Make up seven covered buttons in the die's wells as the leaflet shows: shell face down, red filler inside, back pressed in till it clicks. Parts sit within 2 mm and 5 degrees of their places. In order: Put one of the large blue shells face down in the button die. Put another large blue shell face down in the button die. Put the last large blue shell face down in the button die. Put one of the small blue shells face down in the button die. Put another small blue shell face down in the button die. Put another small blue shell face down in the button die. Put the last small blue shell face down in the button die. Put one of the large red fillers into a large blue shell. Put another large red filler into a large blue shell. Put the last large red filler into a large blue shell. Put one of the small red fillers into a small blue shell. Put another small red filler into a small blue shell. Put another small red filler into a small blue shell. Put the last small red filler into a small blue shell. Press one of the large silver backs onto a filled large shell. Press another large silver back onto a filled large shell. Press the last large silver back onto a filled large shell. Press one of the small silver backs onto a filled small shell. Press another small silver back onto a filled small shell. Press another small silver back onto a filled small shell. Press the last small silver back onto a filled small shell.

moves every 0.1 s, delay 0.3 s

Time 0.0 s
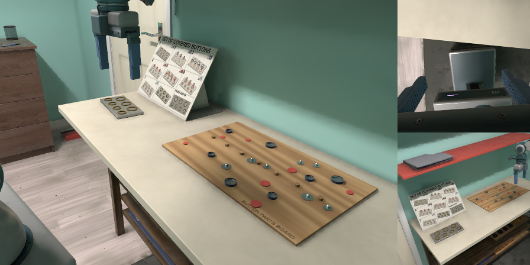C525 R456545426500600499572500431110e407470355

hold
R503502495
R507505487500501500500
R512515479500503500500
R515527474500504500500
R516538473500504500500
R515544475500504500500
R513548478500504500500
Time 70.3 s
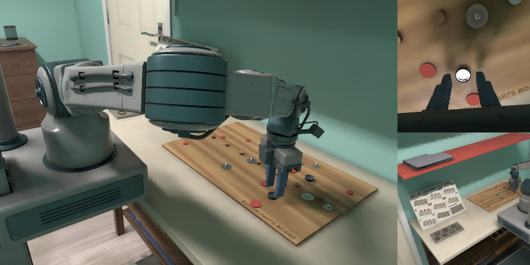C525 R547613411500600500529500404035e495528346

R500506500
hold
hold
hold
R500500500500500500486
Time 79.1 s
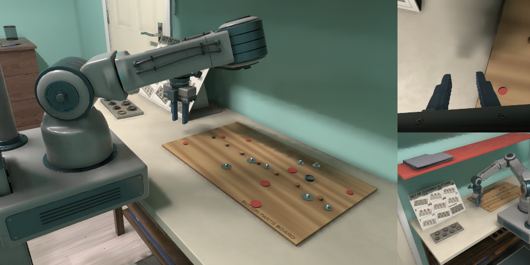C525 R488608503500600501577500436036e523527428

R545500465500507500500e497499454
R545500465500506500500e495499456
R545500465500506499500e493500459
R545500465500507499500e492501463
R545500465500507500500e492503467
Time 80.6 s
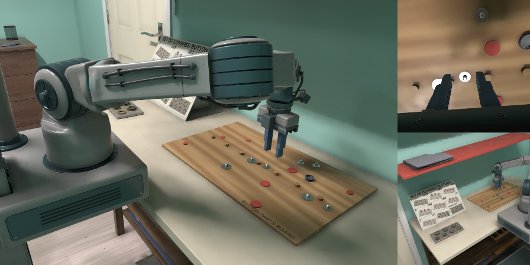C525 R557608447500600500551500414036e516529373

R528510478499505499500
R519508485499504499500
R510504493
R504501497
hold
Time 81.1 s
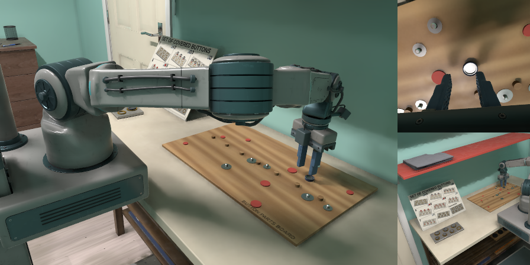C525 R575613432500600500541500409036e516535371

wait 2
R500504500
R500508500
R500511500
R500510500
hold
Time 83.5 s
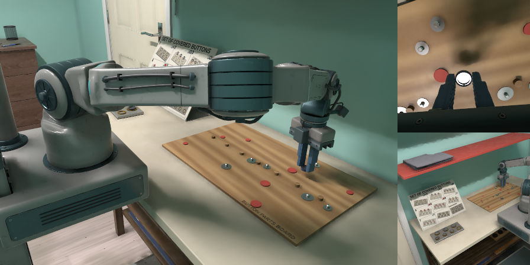C525 R572610434500600500542500409025e515533370

R452500535500493501500e505494514
R452500535500493501500e506495516
R452500535500492500500e507495519
R452500535500492500500e508496523
R452500535501493501500e508496526
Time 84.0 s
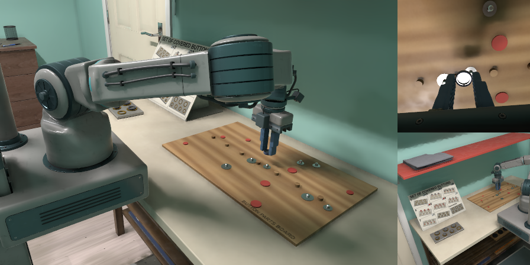C525 R549608452500600499553499416025e516528374

R452500535501493501500e509498530
R452500535500492501500e509498534
R452501535500492500500e509499539
R452501535500493500500e508500542
R452500535500493500500e506500546
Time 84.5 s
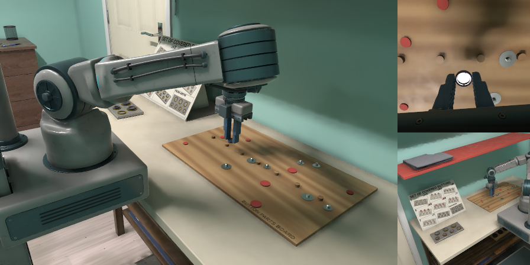C525 R525608471500600500564500423025e520526386

R452500535500493501500e504501548
R452500535501492501500e501502550
R452499535501492500500e499502551
R452500535500493500500e496503554
R452500536500493500500e492503556
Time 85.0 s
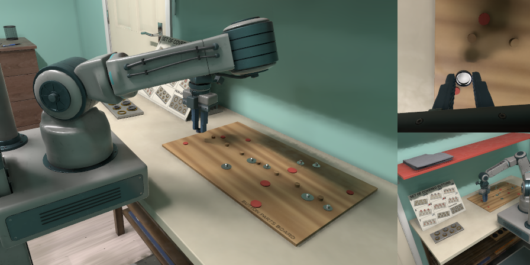C525 R500608489500600499574499432025e524526409

R452500535500493501500e488504556
R452499535501492500500e485503554
R453499535501492500500e482504553
R453500535500493500500e478505553
R452500535500493501500e475505551
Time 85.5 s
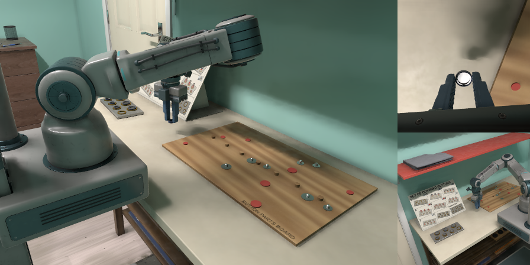C525 R476608508500600499582500443025e521527437

R452500535501493500500e471506550
R452500535501493500500e468507548
R452501535500492500500e465507546
R454501534500492501500e465507541
R458502531501493500500e466508536
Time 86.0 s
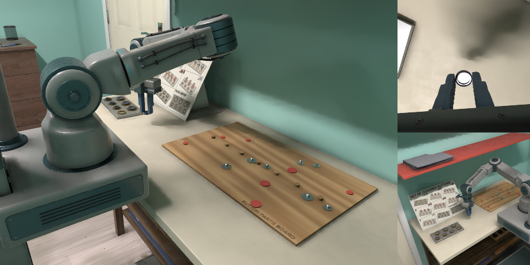C525 R452608527500600500589500454025e510529465

R465504525501494500500e471508528
R474505518501495500500e478508520
R485506511
R494507505
R499507501
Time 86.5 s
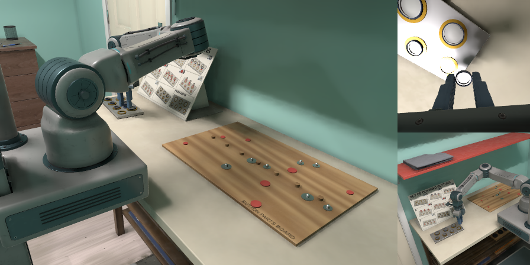C525 R430609544500600499594499466025e492533486

R500504500
hold
hold
R501500500
hold
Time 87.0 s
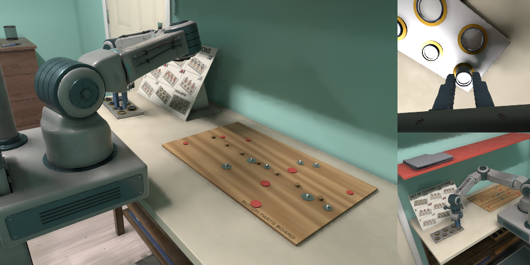C525 R426613547500600500595500468025e489536489

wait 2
R500505500
R499509500
R499510500
R500506500
R500503500
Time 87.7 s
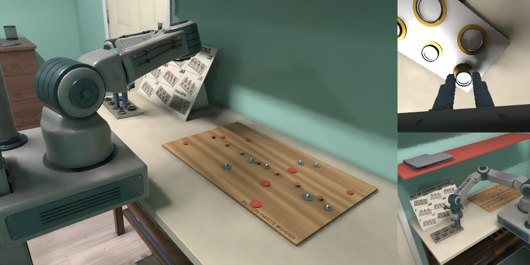C525 R426613547500600500595500468025e489536489

hold
hold
hold
R500500500500500500514
R500500500500500500512
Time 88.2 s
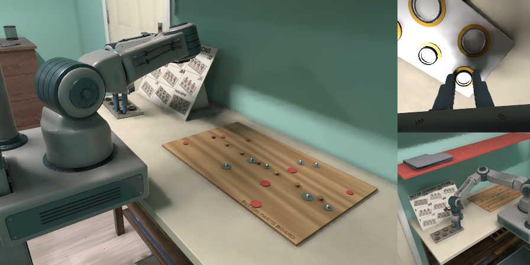C525 R426616547500600500595500468025e488537490

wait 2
R501497499
R500491499
R504486495500501500500
R512483488500502500500e513490488
R523485479500505500500e524492479
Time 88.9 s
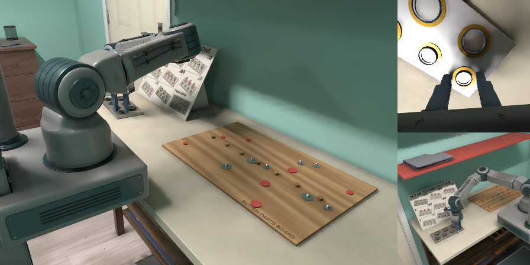C525 R426616547500600500595500468037e489537490

R532488470500507500500e531489470
R537493464500508500500e535488463
R540497461499508500500e536492459
R541500460499508500500e534492456
R542501459499508500500e532493453
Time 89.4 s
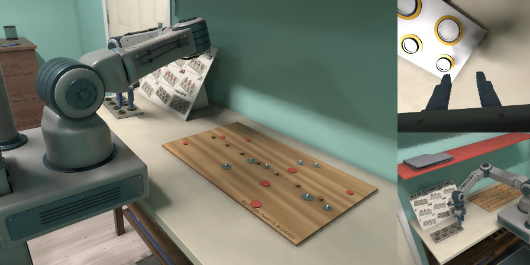C525 R434609539500600501593500462037e497532481

R542500459499508500500e529494451
R542500460499507500500e526495449
R541500460500507500500e523493445
R541500459500508500500e519493443
R541500459500508500500e516495441
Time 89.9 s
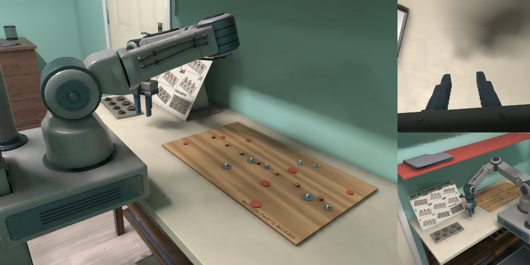C525 R454608518500600500586500449037e514528458

R541500460499508500500e512496441
R541500460499508500500e508495440
R541500460499508500500e504495439
R541500460500508500500e499495439
R542500460500508500500e495497440
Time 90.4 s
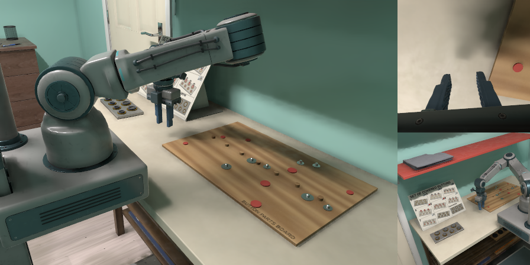C525 R475608497500600501578501438037e523525427

R541500460499508500500e492497443
R541500460499508500500e489499445
R541500460500508499500e485498447
R541500460500508499500e484501450
R541500460499508500500e483501455
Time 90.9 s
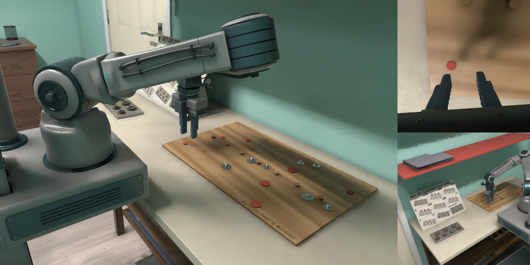C525 R496608475499600500569501427037e522523396

R542500461499508500500e482500460
R542500460500508500500e480500463
R541500460500508499500e481501467
R541502460500508499500e483504472
R541505461500508500500e485506475
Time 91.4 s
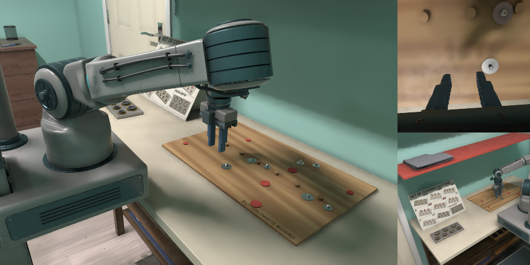C525 R517608454500600500558500418037e513523371

R538508463500508500500e488508480
R534510468499508499500e492508486
R526510475499507499500
R518507483500505500500
R510504491500503500500
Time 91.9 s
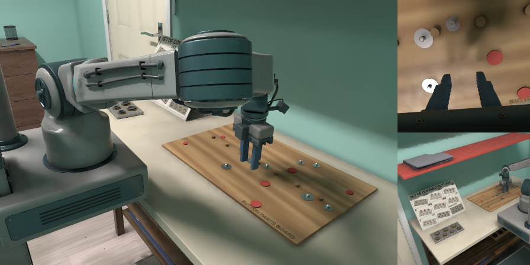C525 R537610433499600501545501411037e504526356

R504502496
hold
hold
hold
R500505501
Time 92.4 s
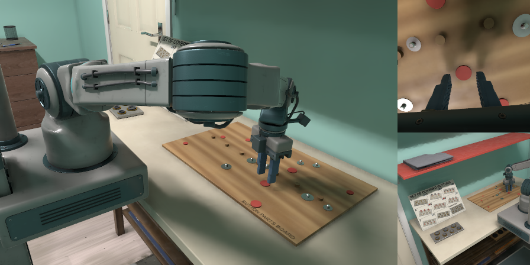C525 R545614425500600500538500408037e503528354

R500510501
R500512501
R500510500e502509499
R500506500
hold
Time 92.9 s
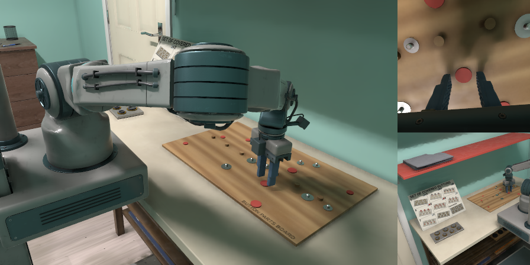C525 R545616425500600500538500408037e503529354

hold
hold
R500500500500500500487
hold
hold
hold
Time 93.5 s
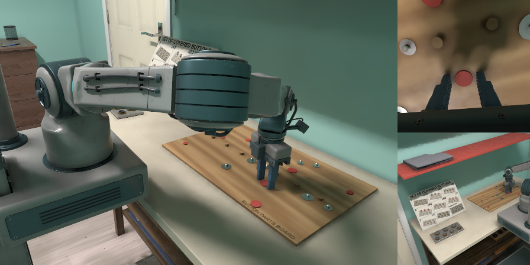C525 R545618425500600500538500408037e504531354

R499497500
R499491500500500500497
R496485504500499500500
R491481511500497500500
R483481521500496500500e503489508
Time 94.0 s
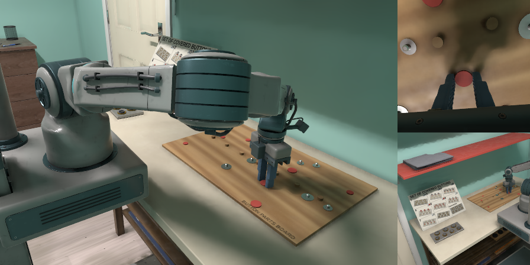C525 R545617425500600500538500408026e504531354

R474484531500495500500e507489514
R467490539500494500500e512493520
R464495543500493500500e516495526
R463499544500493500500e519498531
R463500544500493500500e520499535
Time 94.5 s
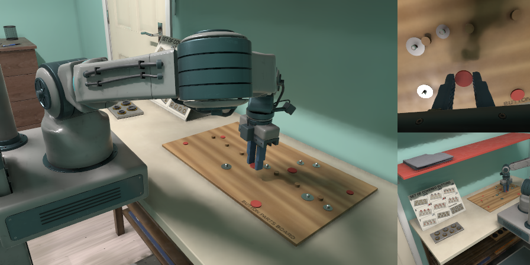C525 R539609433500600500543500410026e504525357

R463500544500493501500e520500539
R463500544500494501500e519500541
R463500544501494500500e517499544
R463500544501493500500e516501547
R463500544500493500500e515503550
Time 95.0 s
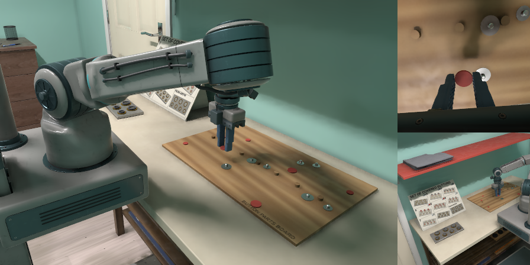C525 R519608458500600499555499416026e514524373

R463500544500493501500e512503554
R463500544500493501500e508502556
R464500544501494500500e505503556
R464500544501494500500e501504557
R463499544500493500500e498504558
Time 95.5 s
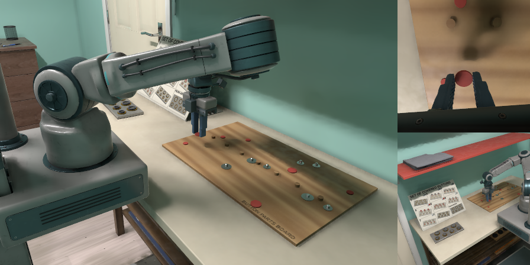C525 R500608482500600500564500423026e523524399

R463500544500493500500e494505558
R463500544501493500500e491506556
R463500544501493500500e487507556
R463499544501494500500e484506554
R463500544500494500500e480507554
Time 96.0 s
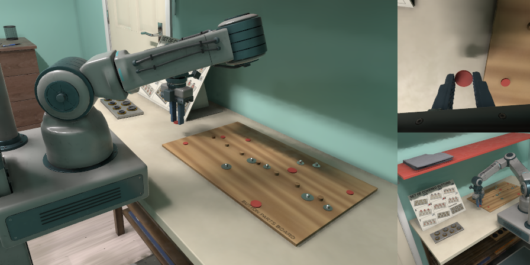C525 R482608505500600499573499431026e523526429

R463499544500493500500e477505551
R463499545501493501500e474506549
R463499544501493501500e472507546
R463500544501494500500e469508545
R463500544501493500500e466509544
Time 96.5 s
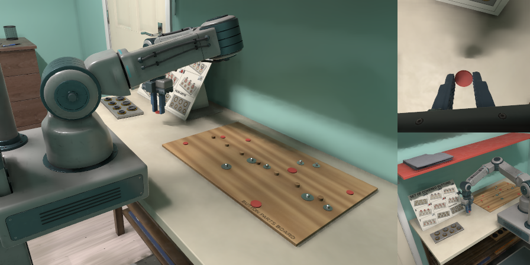C525 R463608528500600499581499441026e514529457

R463499544501493500500e464509541
R463499544501493500500e461510539
R463499544501494500500e457510538
R463499545501494500500e454509535
R463500544501493500500e451510533
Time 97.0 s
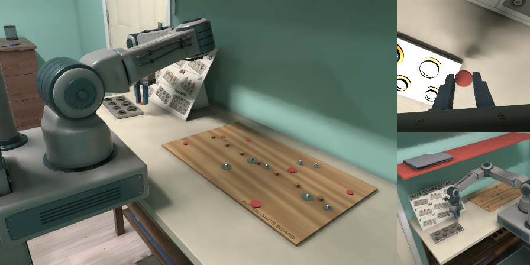C525 R445608551500600500587500451026e498533481

R463500544501493500500e447512531
R464500543501493500500e445511526
R468502539501494500500e445511522
R474503532501495500500e450513518
R481505524501496500500e460512512
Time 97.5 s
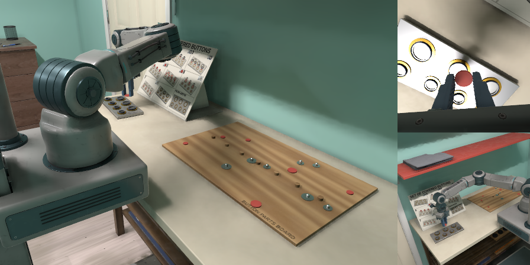C525 R426608575500600499592500461026e474538499

R489507515
R496507507501499500500
R500506502
R501504500
hold
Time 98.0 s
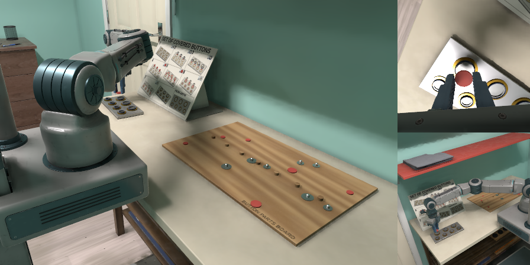C525 R416611588500600500595500468026e451544507

hold
hold
hold
R501505500
R501510499
R501510499
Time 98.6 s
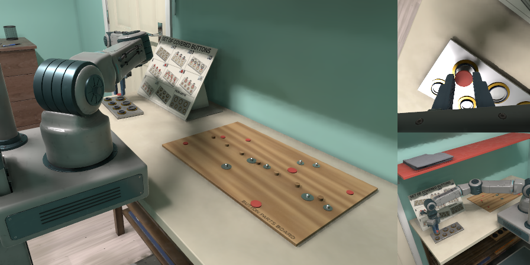C525 R416613588500600500595500468026e450545507

R500505500
R500502500
hold
hold
hold
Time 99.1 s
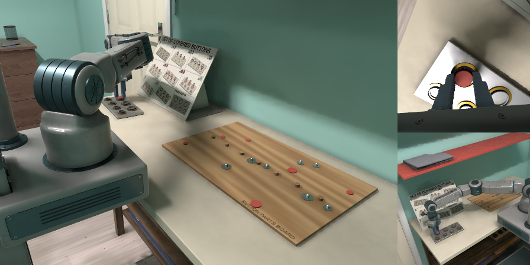C525 R416616588500600500595500468026e450547507

R501499499
hold
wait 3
R501500500500500500511
hold
hold
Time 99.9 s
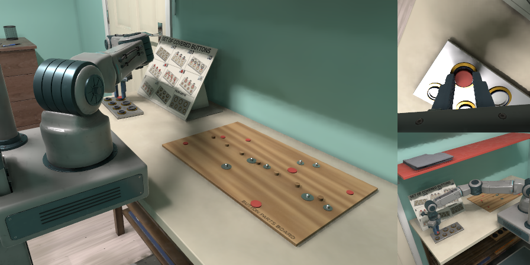C525 R416616587500600500595500468026e451547507

hold
R500497499
R500491499
R504486495
R513483488500502500500
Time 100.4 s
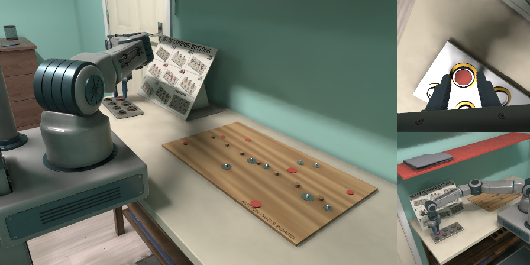C525 R417616587500600500595500468037e451547507

R524485479500504500500
R533489470500505500500e553488482
R539494464500506500500
R543498461499506500500
R544499460499506500500e553490469
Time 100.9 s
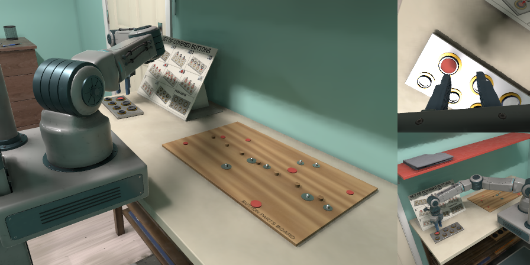C525 R423609581500600500594500465037e460541505

R544500459499506501500e551493466
R544500459499506500500e547493464
R544500460499506500500e543491462
R543501460499506500500e540493460
R544501460499506500500e537493458
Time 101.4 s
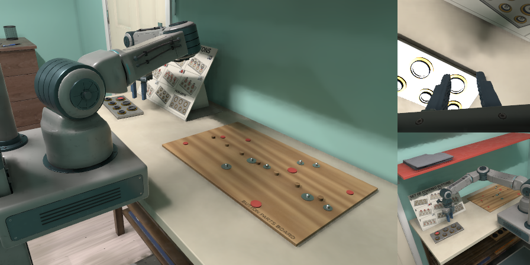C525 R444608561500600500589500455037e488536490

R544500460500506500500e534492456
R544500460500507500500e531493455
R544500460499506500500e528495454
R543500460499506500500e525496453
R543500460499506500500e522495451
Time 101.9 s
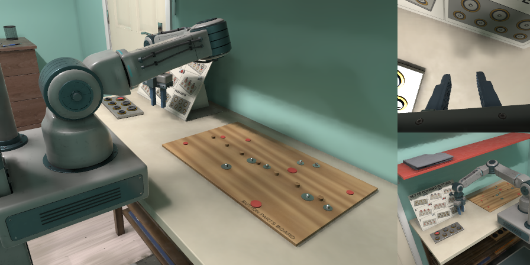C525 R466608540500600501584500446037e508532468

R543500460499506500500e519495450
R543500460499506500500e516497450
R543500461500506500500e513497449
R543500461500506500500e510497449
R543500460499506500500e507496449
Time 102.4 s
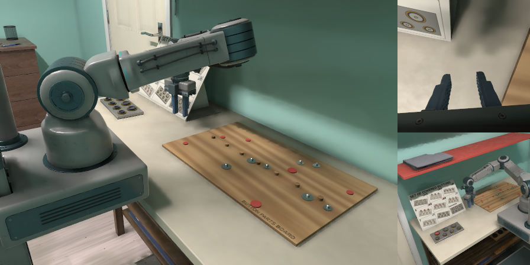C525 R488608518500600500578500437037e520529443

R543500460499506500500e504497451
R544500460499506500500e501498453
R544500460500506500500e499500453
R543500461500506500500e497499456
R543500461500506499500e495499459
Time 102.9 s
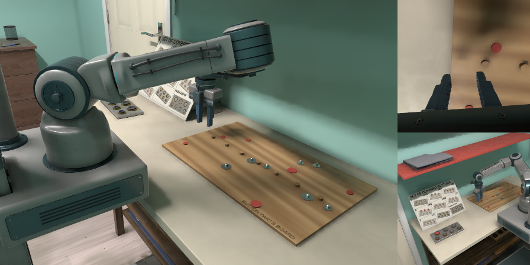C525 R510608498500600500570500429037e525528417

R543500461499506499500e494500462
R543500460499506500500e493501464
R543500460500506500500e492501467
R543500460500506500500e492502471
R543500461500506500500e492503474
